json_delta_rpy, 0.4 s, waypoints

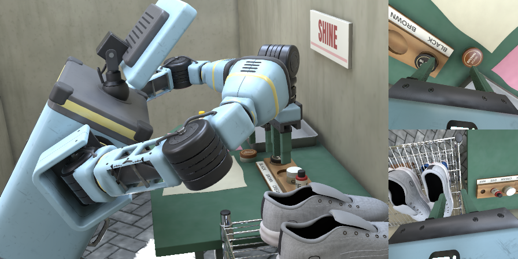R 500 -276 241, 1 0 -100, -10 99 0, 38. L 571 237 68, 0 0 -100, -35 94 0, 85. Base. Camera 207 -1341 694, 9 94 -33, 99 -12 -8

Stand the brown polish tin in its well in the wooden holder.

{"right": {"position": {"x": -0.1, "y": 0.1, "z": 0.2}}, "left": {"position": {"x": -31.3, "y": 40.1, "z": -0.2}, "rotation": {"roll": -0.1, "pitch": 0.2, "yaw": 24.1}}}
